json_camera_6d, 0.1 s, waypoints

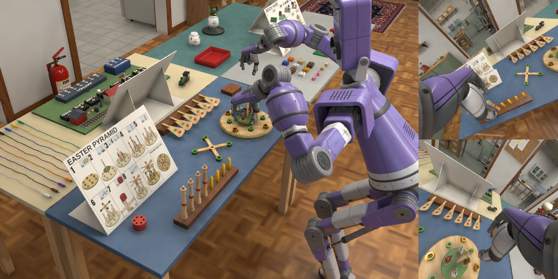R 171 -304 1957, -3 80 59, -69 -44 57, 30, tips 15 15 124, 15 78 125, 7 44 74, -10 40 66. L 116 -68 1517, 0 82 58, 90 25 -35, 24, tips 15 -19 124, 15 -75 126, 6 -43 74, -10 -40 66. Base. Camera 1167, 0 -81 -58
{"right": {"position": [0.171, -0.304, 1.957], "rotation": [-0.722, 0.395, -0.568, -0.692, -0.444, 0.570], "gripper": 0.030, "thumb": [0.015, 0.015, 0.124], "index": [0.015, 0.078, 0.125], "middle": [0.007, 0.044, 0.074], "ring": [-0.010, 0.040, 0.066]}, "left": {"position": [0.116, -0.068, 1.517], "rotation": [0.435, -0.521, 0.734, 0.900, 0.253, -0.354], "gripper": 0.024, "thumb": [0.015, -0.019, 0.124], "index": [0.015, -0.075, 0.126], "middle": [0.006, -0.043, 0.074], "ring": [-0.010, -0.040, 0.066]}, "base": [0.000, 0.000, 0.000]}

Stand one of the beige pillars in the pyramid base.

{"right": {"position": [0.171, -0.304, 1.958], "rotation": [-0.722, 0.395, -0.568, -0.692, -0.444, 0.570], "gripper": 0.030, "thumb": [0.015, 0.015, 0.124], "index": [0.015, 0.077, 0.125], "middle": [0.007, 0.044, 0.073], "ring": [-0.010, 0.040, 0.065]}, "left": {"position": [0.116, -0.068, 1.518], "rotation": [0.435, -0.521, 0.734, 0.900, 0.253, -0.354], "gripper": 0.024, "thumb": [0.015, -0.020, 0.124], "index": [0.014, -0.075, 0.125], "middle": [0.006, -0.043, 0.074], "ring": [-0.010, -0.040, 0.066]}, "base": [-0.008, 0.048, 0.030]}
